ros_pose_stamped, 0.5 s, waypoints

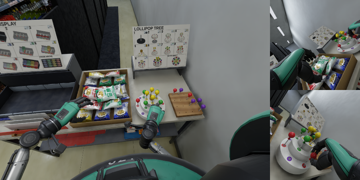R 361 -191 91, 42 -34 -84, 70 -47 54, 19, tips 15 29 123, 24 63 125, 6 64 125, -10 43 56, -22 42 51. L 388 161 187, 43 -36 -82, -62 54 -57, 64, tips 15 -7 124, 21 -86 125, 4 -86 125, -12 -87 121, -27 -89 109. Base. Camera 77 -16 676, 62 -13 -77, -21 -98 0
right_pose: {position: {x: 0.3610, y: -0.1913, z: 0.0914}, orientation: {x: 0.850, y: 0.446, z: 0.113, w: 0.259}}
right_gripper: {position: 0.0195}
right_thumb: {thumb_x: 0.0147, thumb_y: 0.0292, thumb_z: 0.1235}
right_index: {index_x: 0.0238, index_y: 0.0634, index_z: 0.1252}
right_middle: {middle_x: 0.0057, middle_y: 0.0639, middle_z: 0.1252}
right_ring: {ring_x: -0.0105, ring_y: 0.0426, ring_z: 0.0559}
right_little: {little_x: -0.0219, little_y: 0.0416, little_z: 0.0508}
left_pose: {position: {x: 0.3875, y: 0.1611, z: 0.1868}, orientation: {x: -0.398, y: 0.868, z: -0.267, w: 0.128}}
left_gripper: {position: 0.0638}
left_thumb: {thumb_x: 0.0149, thumb_y: -0.0075, thumb_z: 0.1240}
left_index: {index_x: 0.0211, index_y: -0.0861, index_z: 0.1254}
left_middle: {middle_x: 0.0040, middle_y: -0.0864, middle_z: 0.1253}
left_ring: {ring_x: -0.0123, ring_y: -0.0867, ring_z: 0.1215}
left_little: {little_x: -0.0274, little_y: -0.0890, little_z: 0.1092}
base: {forward: 0.0000, left: 0.0000, turn_left: 0.000}

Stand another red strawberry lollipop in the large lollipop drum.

right_pose: {position: {x: 0.3609, y: -0.1912, z: 0.0903}, orientation: {x: 0.850, y: 0.446, z: 0.113, w: 0.258}}
right_gripper: {position: 0.0304}
right_thumb: {thumb_x: 0.0146, thumb_y: 0.0245, thumb_z: 0.1237}
right_index: {index_x: 0.0240, index_y: 0.0695, index_z: 0.1253}
right_middle: {middle_x: 0.0057, middle_y: 0.0699, middle_z: 0.1255}
right_ring: {ring_x: -0.0106, ring_y: 0.0422, ring_z: 0.0568}
right_little: {little_x: -0.0215, little_y: 0.0416, little_z: 0.0508}
left_gripper: {position: 0.0633}
left_thumb: {thumb_x: 0.0155, thumb_y: -0.0079, thumb_z: 0.1239}
left_index: {index_x: 0.0208, index_y: -0.0868, index_z: 0.1254}
left_middle: {middle_x: 0.0032, middle_y: -0.0865, middle_z: 0.1253}
left_ring: {ring_x: -0.0123, ring_y: -0.0866, ring_z: 0.1215}
base: {forward: 0.0001, left: -0.0001, turn_left: 0.000}
